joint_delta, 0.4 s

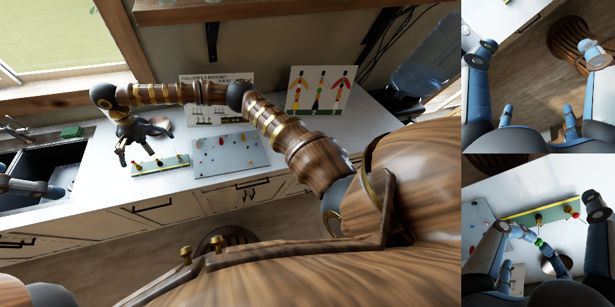R joints -1 78 -82 86 78 -97 61, 594 216 165, -1 -1 -100, 91 41 -1, 14, tips 0 -16 162, 116 0 177, 0 17 162, -115 0 177. L joints 100 102 -38 144 -39 107 -23, 265 361 484, 0 0 -100, 15 -99 0, 195, tips 0 110 179, 110 0 179, 0 -110 179, -110 0 179. Torso joints 428. Base. Camera 102 -16 750, 52 -17 -84, -30 -95 0

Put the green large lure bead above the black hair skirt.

R502499492502494511507486t500503498i500500500m500495497r500500500 L500499500500500500499500r500500500 B500500500
